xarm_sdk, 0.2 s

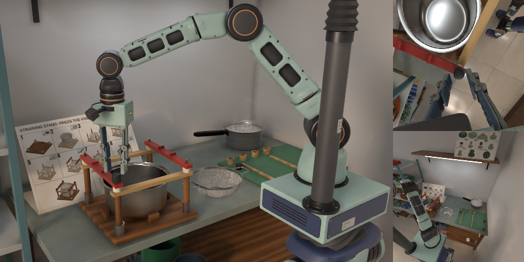R 355 473 1091, 0 1 -100, -75 -66 -1, 36. Base. Camera -652 916 1551, 77 -55 -32, -58 -82 1
arm.set_servo_cartesian([355.1, 473.2, 1091.0, -179.6, 0.2, -48.8])
arm.set_gripper_position(219)
base.move(0.0, 0.0, 0.0)

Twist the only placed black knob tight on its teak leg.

base.move(0.0, -0.2, 0.0)
